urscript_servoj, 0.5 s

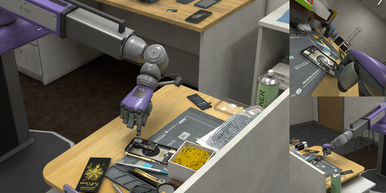R joints -9 80 193 127 80 -84, 756 -46 32, 6 -25 -97, 22 -94 26, 0, tips 21 45 80, 18 50 119, 6 37 87, -8 31 78, -19 32 71. Torso joints 579. Camera 1519 -890 872, -55 64 -53, 77 64 -3
servoj([-0.1595, 1.3891, 0.193, 2.2184, 1.4038, -1.4634])
rq_move(255)
set_thumb([0.021, 0.045, 0.080])
set_index([0.018, 0.050, 0.119])
set_middle([0.006, 0.037, 0.087])
set_ring([-0.008, 0.031, 0.078])
set_little([-0.019, 0.032, 0.071])
set_torso([0.579])

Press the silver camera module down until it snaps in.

servoj([-0.1772, 1.4371, 0.136, 2.1265, 1.3143, -1.2827])
set_index([0.017, 0.050, 0.119])
